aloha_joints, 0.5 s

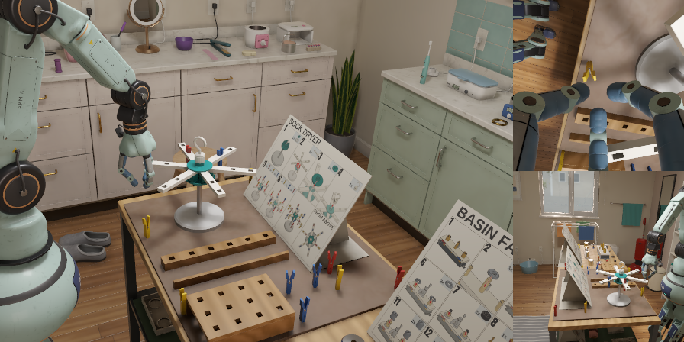R joints -23 4 134 -7 37 42, 317 119 178, 6 -3 -100, 97 -23 6, 21, tips 0 -19 146, 16 9 146, -16 9 146. Torso joints 320. Base. Camera 5 -1126 910, 41 78 -48, 90 -44 6
[-0.401, 0.068, 2.330, -0.131, 0.639, 0.735, 0.15, 0.000, -0.019, 0.146, 0.016, 0.009, 0.146, -0.016, 0.009, 0.146, 0.320, 0.000, 0.000, 0.000]

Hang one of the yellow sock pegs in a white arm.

[-0.335, 0.187, 2.417, -0.233, 0.429, 1.209, 0.15, 0.000, -0.019, 0.146, 0.017, 0.009, 0.147, -0.016, 0.009, 0.146, 0.320, 0.000, 0.000, 0.000]
